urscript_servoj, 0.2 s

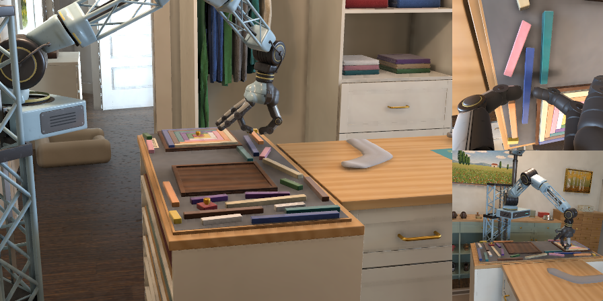R joints 39 58 32 78 -27 59 -138, 781 -243 72, -11 11 -99, -72 68 15, 18, tips 0 -22 158, 30 124 158, 0 19 160, -30 125 157. Torso joints 597. Base. Camera -917 -1480 575, 75 60 -26, 63 -78 0
servoj([0.6786, 1.0184, 0.5640, 1.3692, -0.4778, 1.0345, -2.4159])
rq_move(225)
set_thumb([0.000, -0.022, 0.158])
set_index([0.030, 0.124, 0.158])
set_middle([0.000, 0.019, 0.160])
set_ring([-0.030, 0.125, 0.157])
set_torso([0.597])
set_base([0.000, 0.000, 0.0000])

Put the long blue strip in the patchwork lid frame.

servoj([0.6869, 1.0211, 0.5706, 1.3704, -0.4661, 1.0522, -2.4246])
set_thumb([0.000, -0.021, 0.158])
set_index([0.030, 0.125, 0.156])
set_ring([-0.030, 0.124, 0.157])
set_base([0.000, 0.000, 0.0004])
